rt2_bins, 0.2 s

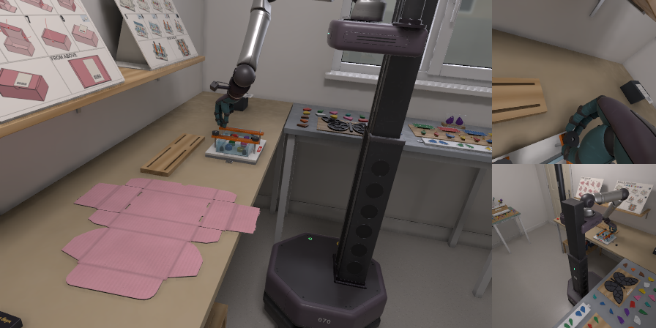R 511 7 865, 1 1 -100, 67 -74 0, 18, tips 15 29 125, 23 60 124, 6 63 126, -10 41 57, -21 41 52. Base. Camera 188 1274 1294, 15 -90 -42, -98 -20 7

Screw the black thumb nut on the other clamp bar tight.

0 127 127 128 128 127 47 248 127 128 128 128 128 128 128 128 128 128 129 127 128 128 128 128 128 128
